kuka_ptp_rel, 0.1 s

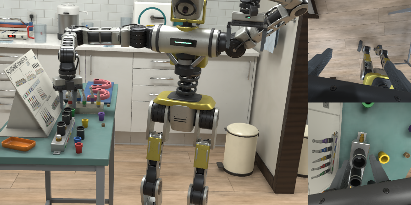R joints 80 78 -88 102 -94 83 164, 401 -407 91, 0 0 -100, -66 75 0, 40. L joints -13 130 43 106 135 -99 40, 338 272 389, 0 0 -100, 0 -100 0, 110. Torso joints 473. Base. Camera 1832 334 626, -92 -24 -30, -27 96 5

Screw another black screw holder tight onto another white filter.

R: PTP_REL {A1 0.60, A2 2.94, A3 0.91, A4 3.01, A5 0.67, A6 1.31, A7 -0.81}
